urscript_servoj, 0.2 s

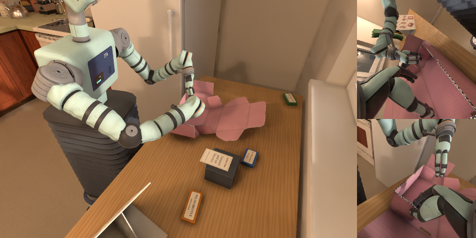R joints 63 20 -55 72 115 -86 -2, 440 50 843, -38 -4 -92, 8 99 -8, 0, tips 13 35 103, 18 45 104, 3 46 104. L joints 22 24 4 116 94 -115 -24, 464 211 896, 36 4 -93, -14 99 -1, 72, tips 13 3 105, 18 -82 105, 4 -81 105. Torso joints 246. Base. Camera 621 -710 1497, -20 75 -63, 97 24 -2
servoj([1.1064, 0.3490, -0.9550, 1.2549, 2.0084, -1.5000, -0.0300]) # right
rq_move(255) # right
set_thumb([0.013, 0.035, 0.103]) # right
set_index([0.018, 0.045, 0.104]) # right
set_middle([0.003, 0.046, 0.104]) # right
servoj([0.3920, 0.4179, 0.0638, 2.0238, 1.6411, -2.0090, -0.4273]) # left
rq_move(27) # left
set_thumb([0.013, 0.003, 0.105]) # left
set_index([0.018, -0.082, 0.105]) # left
set_middle([0.004, -0.081, 0.105]) # left
set_torso([0.246])
set_base([0.000, 0.000, 0.0000])

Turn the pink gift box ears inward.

servoj([1.1024, 0.3473, -0.9576, 1.2525, 2.0027, -1.4978, -0.0344]) # right
set_thumb([0.013, 0.050, 0.096]) # right
set_index([0.017, 0.035, 0.099]) # right
set_middle([0.004, 0.040, 0.100]) # right
servoj([0.3229, 0.3871, 0.1606, 2.0626, 1.5919, -1.9629, -0.7183]) # left
rq_move(32) # left
set_thumb([0.013, 0.002, 0.105]) # left
set_index([0.018, -0.081, 0.105]) # left
set_middle([0.003, -0.082, 0.105]) # left
